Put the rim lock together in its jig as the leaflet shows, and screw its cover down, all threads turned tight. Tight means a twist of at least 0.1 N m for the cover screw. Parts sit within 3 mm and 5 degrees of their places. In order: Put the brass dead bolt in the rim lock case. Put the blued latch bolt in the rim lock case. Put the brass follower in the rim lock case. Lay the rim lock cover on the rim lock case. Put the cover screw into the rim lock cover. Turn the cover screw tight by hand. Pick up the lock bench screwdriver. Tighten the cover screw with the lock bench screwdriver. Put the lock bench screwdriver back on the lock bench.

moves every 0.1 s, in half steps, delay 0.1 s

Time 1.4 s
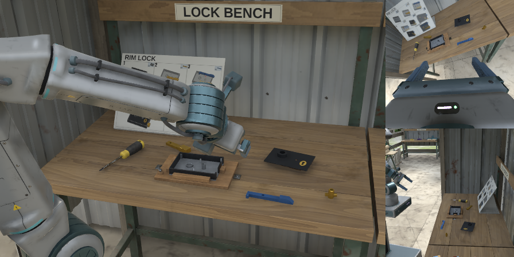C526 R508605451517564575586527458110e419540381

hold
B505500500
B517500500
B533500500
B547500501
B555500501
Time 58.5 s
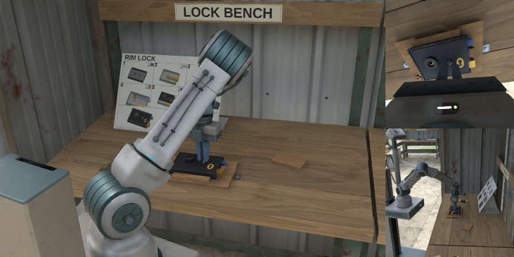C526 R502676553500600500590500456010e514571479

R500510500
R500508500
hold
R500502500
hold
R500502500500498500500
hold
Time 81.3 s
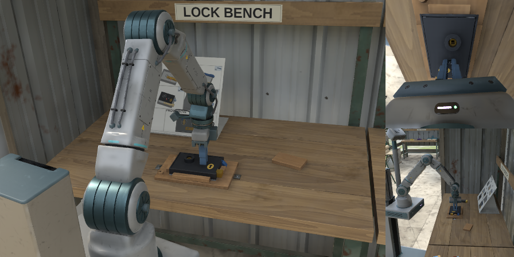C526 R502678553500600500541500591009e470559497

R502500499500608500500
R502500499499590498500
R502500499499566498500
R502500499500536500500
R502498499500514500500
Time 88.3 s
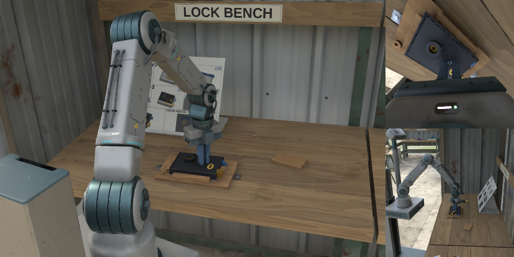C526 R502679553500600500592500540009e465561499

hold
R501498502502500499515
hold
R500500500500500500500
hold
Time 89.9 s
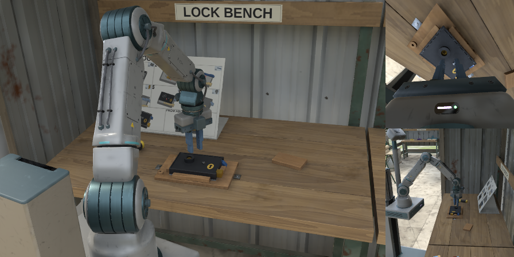C526 R492668559502600498577499564024e459557496

R423498547495424496500
R423500547497424495500
R423500547497424495500
R423502547497424495500
R424502549499424494500
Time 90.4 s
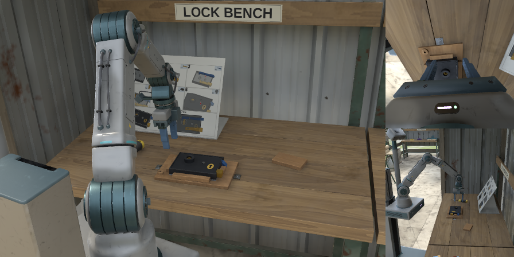C526 R472668572509600498519500598064e453561500

R424500549502426495500
R423500547502426495500
R423500547502424495500
R425506546502424495500
R427512545503428496500
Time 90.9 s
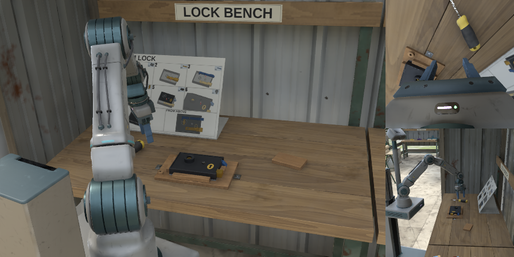C526 R452668584513599507453500588064e447565504

R435520540504438498500
R449524532504450498500
R469524519504468498500
R484520509502484499500
R495512503
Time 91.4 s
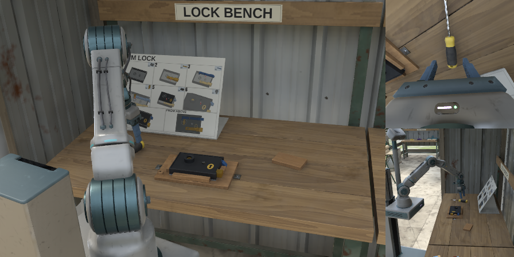C526 R440674591511598513424500564064e445569508

R498508501
hold
hold
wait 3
R500502500
R500506500
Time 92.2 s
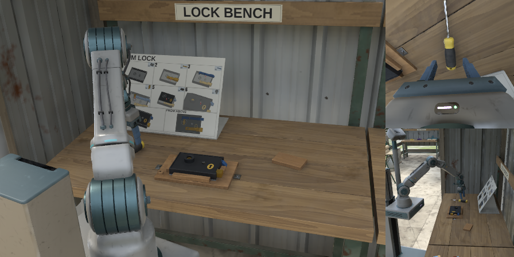C526 R440675591511598514423500564064e445570509

R499514503
R499522503500498500500
R500532504
R501536502
R503536501
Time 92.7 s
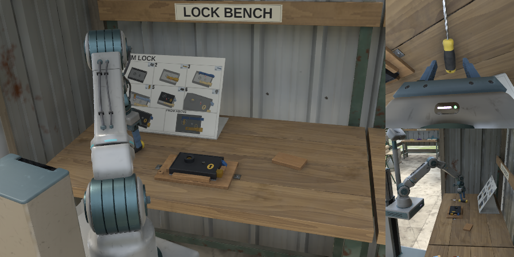C526 R440679592511598514422500563064e445573511

R503528501
R503518501
R501510502
hold
hold
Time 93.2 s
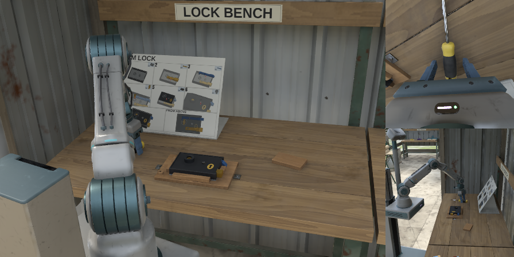C526 R440686592511598514422500563064e444576514

R500498500500500500460
R500498500500500500460
R500500500500500500460
R500500500500500500490
R500500500500500500490
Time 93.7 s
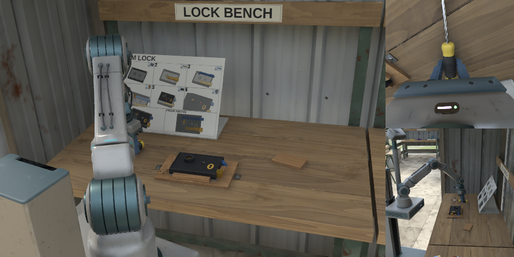C526 R440686592511598514422500563033e444576514

R500500500500500500490
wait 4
R500496500
R502488499
R507466496502502499500
R518444495505504497500
R542418486512510489500e501440452
R571402475521516479500e492424431
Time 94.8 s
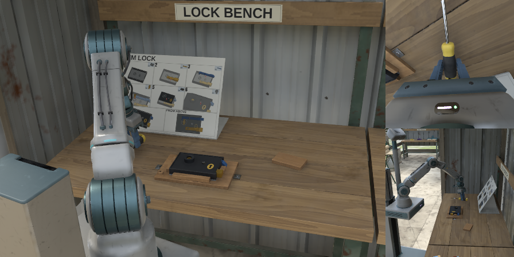C526 R443678591513598516424500565033e444572511

R598394462529522470500
R613400452534526463500
R613414445536528457500
R608426438534530454500
R600436436531530453500
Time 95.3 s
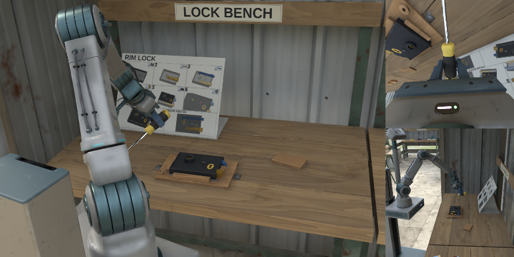C526 R471652579550579536441500581033e433553487

R593440437529530450500
R584444438527530449500
R574448439526530447500e400544493
R566454441522530445500
R561458446519530444500
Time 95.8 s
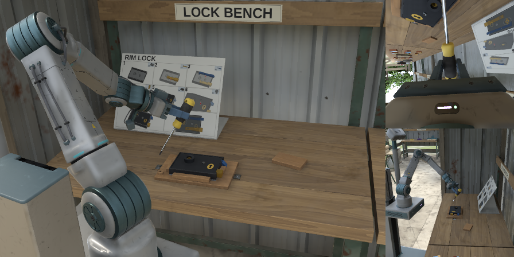C526 R492638563586540533464500593033e410560482

R552468453517528443500
R546480459513528445500
R535492467510524451500
R526502477507520462500
R517510486504514475500
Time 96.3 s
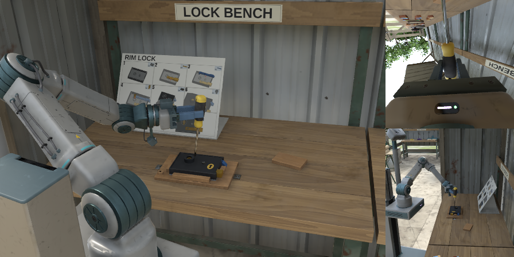C526 R502634554599499516484500599033e394581492

R509512495502508487500
R504508498
R501504497
hold
hold
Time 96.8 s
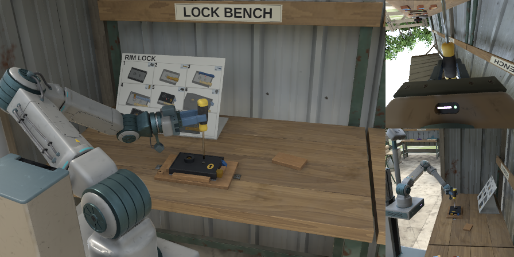C526 R504636552599490511489500599033e392591497

hold
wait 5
R498500501499500498500
R496502502
R495504503
R496506505499500498500
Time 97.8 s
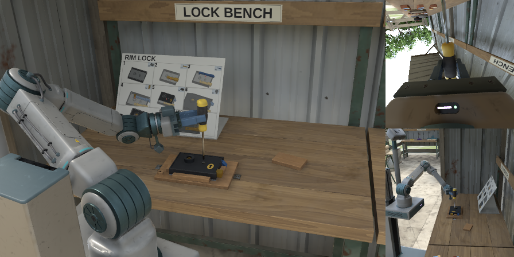C526 R503637553599490511489501599033e392592497

R500508504
R503510505
R502510504
R502508504
R501506502
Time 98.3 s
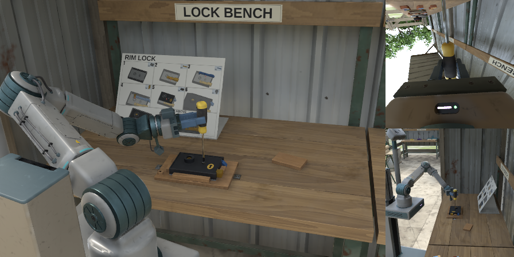C526 R503639554599489511489501599033e392594499

R501504502
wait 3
R502500499
R502504499
R502506499500502500500
R500508500500508500500
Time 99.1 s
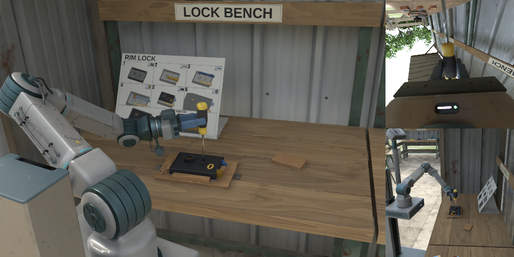C526 R503640554599489511489501599033e392595499

R502506499500516500500
R500506500500520500500
R500506500500526500500
R501506497500532500500
R501506497500534500500
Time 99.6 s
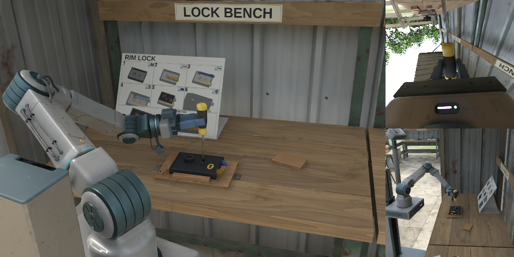C526 R503640554599489496504501600033e396595504

R501506497502536499500
R501506497502536499500
R501506497501536502500
R501506497503536501500
R499506498502538499500
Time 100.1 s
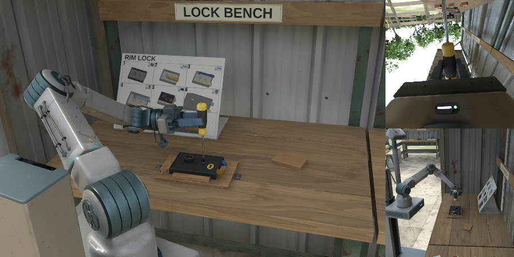C526 R503640553593489464536501593033e408599514

R499506498502534499500
R499506498502524499500
R499506498502516499500
R500500500500496500500
hold
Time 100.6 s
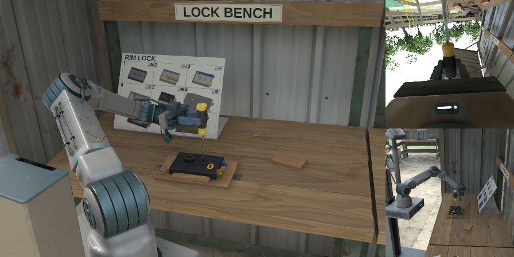C526 R503640553583489446555501584033e413603518

hold
hold
hold
R500498500
R500492500
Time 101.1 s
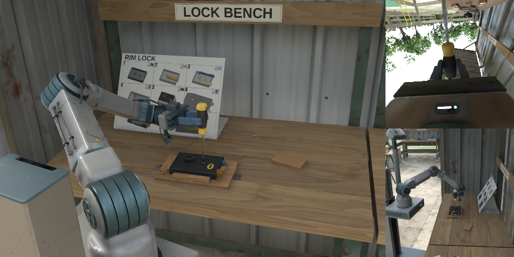C526 R503640553585489449551502586033e413602518

R500482500
R499474498501500502500
R495468496504494507500
R490468494508486514500
R480478493513472525500
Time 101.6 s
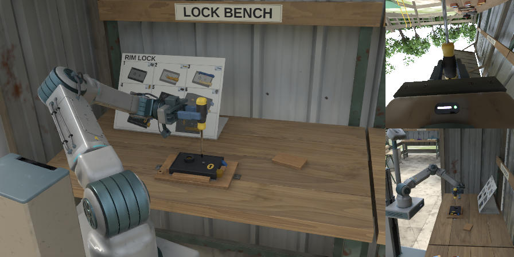C526 R502634552588495453547502588033e411594513

R473496497517462534500
R468512504516456546500
R466522517513452552500
R464532529509450554500
R456538540505450554500
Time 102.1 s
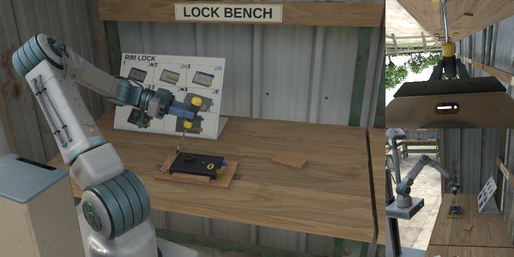C526 R494637555593535491509502600033e411567493

R448544551499452553500
R441548560495450553500
R433554569490450553500
R421556576486450553500
R407562581481450552500
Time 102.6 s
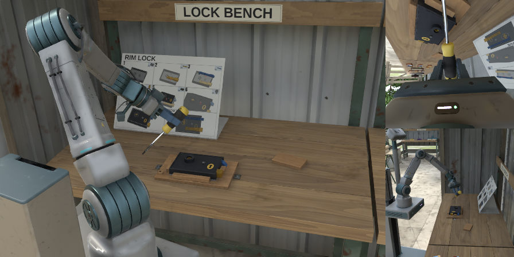C526 R480648569567571521469502595033e423556486

R396572580477450549500
R385586577473450547500
R379598571471452543500
R388602557472458536500
R407596542476468527500
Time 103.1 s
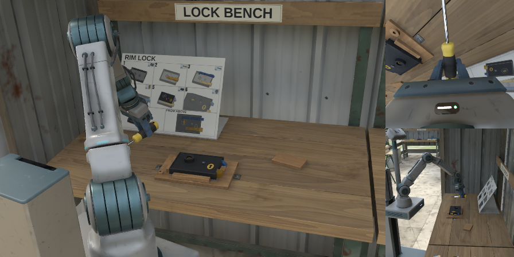C526 R449671589520596520429500570033e442565504

R440576524484480516500
R471554509491490509500
R491530500
R499514498498500501500
hold
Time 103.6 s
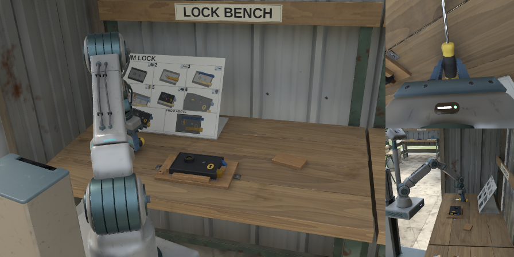C526 R440683593511598515422499563033e443574512

R500502500
hold
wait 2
R500502500
R499504498
R499506498
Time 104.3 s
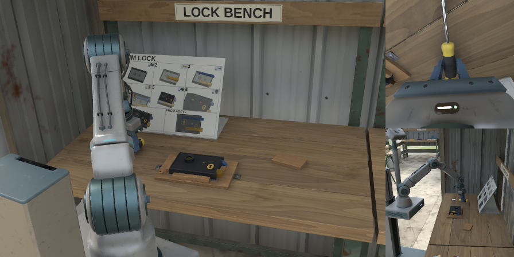C526 R440685593511598514422500563033e443575513

R501508497
R501508497
R501506497
hold
hold
R500502500500500500527
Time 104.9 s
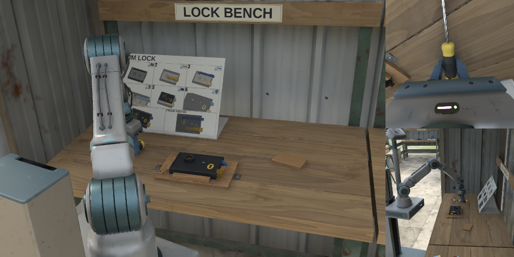C526 R440686592511598514423500563033e443576513

hold
hold
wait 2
R500498500
R500490500
R500478500
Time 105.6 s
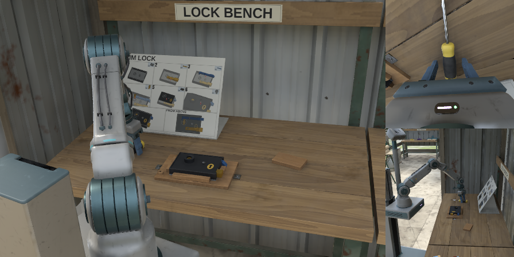C526 R440686592511598514422500563060e443576513

R501460497
R501440497
R501424486
R503416469
R505414447
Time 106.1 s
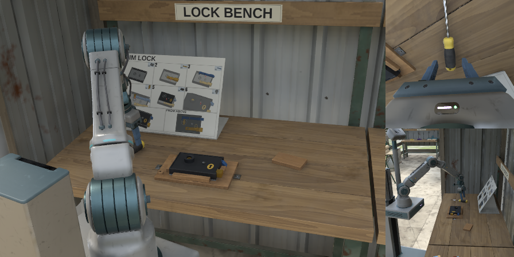C526 R440672590511598514423500563060e444566506

R508418427
R509432420
R507450425
R505470447
R503486469
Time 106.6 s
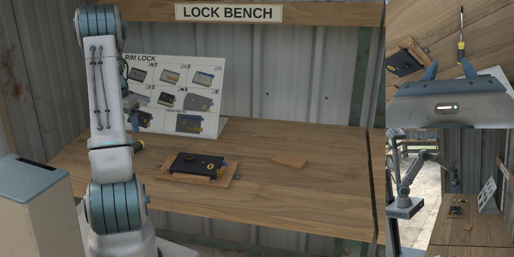C526 R442655573511598515422499563060e446551488

R503496485
hold
hold
hold
hold
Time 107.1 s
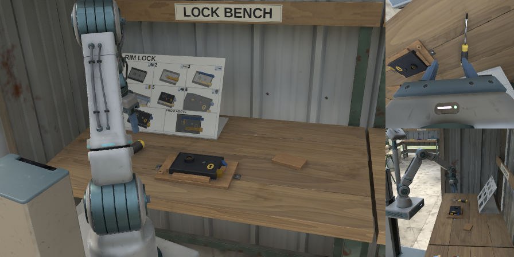C526 R443654570511598514423500563060e447550486

hold
hold
hold
hold
R500500500
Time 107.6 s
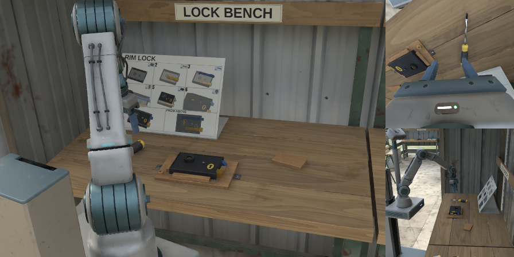C526 R443654570511598514423500563060e447550487

done
